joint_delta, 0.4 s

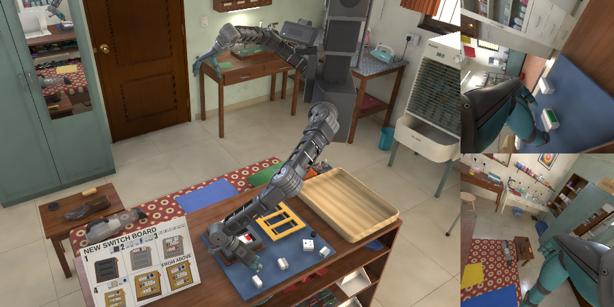R joints 123 8 -90 68 -93 88 -120, 586 39 653, 0 0 -100, 100 0 0, 96, tips 15 -12 123, 21 106 124, 4 106 125, -13 107 122. L joints 52 63 -95 51 -91 97 -66, 282 615 61, -39 -47 -80, 75 -66 2, 39, tips 15 -10 124, 15 -84 126, 6 -44 74, -10 -40 66. Torso joints 505. Base. Camera 221 1667 1380, 12 -81 -58, -99 -16 0

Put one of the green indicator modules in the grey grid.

R500500500501500500500500 L463442501407515471474501t500500500i500500500m500500500r500500500 B500500500
